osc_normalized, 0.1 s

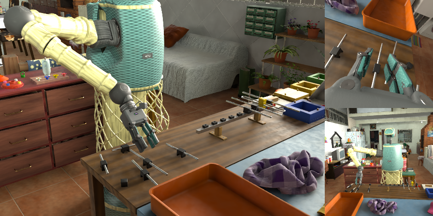R 798 -320 93, 74 12 -66, 16 -99 0, 42. Base. Camera 1850 -866 706, -80 47 -37, 50 87 0

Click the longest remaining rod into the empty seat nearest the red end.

[-0.001, -0.006, -0.019, 0.000, 0.000, 0.000, 0.25, 0.000, 0.000, 0.000]
